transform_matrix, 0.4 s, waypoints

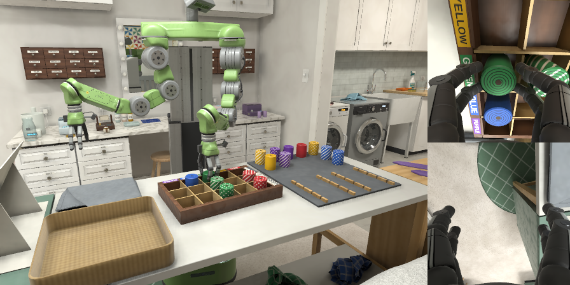R 178 -558 176, 0 0 -100, 100 1 0, 126, tips 18 -74 147, 18 74 147, -18 74 147, -18 -74 147. L 446 9 73, 0 0 -100, 96 26 0, 48, tips 19 32 146, 18 -32 146, -18 -32 146, -18 32 146. Base. Camera 1569 -197 535, -94 19 -27, 20 98 -1
right matrix: -0.014 1.000 -0.002 0.178 1.000 0.014 0.003 -0.558 0.003 -0.002 -1.000 0.176; gripper: 0.126; thumb: 0.018 -0.074 0.147; index: 0.018 0.074 0.147; middle: -0.018 0.074 0.147; ring: -0.018 -0.074 0.147
left matrix: -0.263 0.965 -0.002 0.446 0.965 0.263 -0.002 0.009 -0.001 -0.002 -1.000 0.073; gripper: 0.048; thumb: 0.019 0.032 0.146; index: 0.018 -0.032 0.146; middle: -0.018 -0.032 0.146; ring: -0.018 0.032 0.146
base: 0.000 0.000 0.000

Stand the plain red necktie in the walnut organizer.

right matrix: -0.014 1.000 -0.001 0.178 1.000 0.014 0.002 -0.558 0.002 -0.001 -1.000 0.176
left matrix: -0.263 0.965 -0.001 0.446 0.965 0.263 -0.001 0.009 -0.001 -0.001 -1.000 0.092; gripper: 0.052; thumb: 0.019 0.033 0.146; index: 0.018 -0.033 0.146; middle: -0.018 -0.033 0.146; ring: -0.018 0.033 0.146
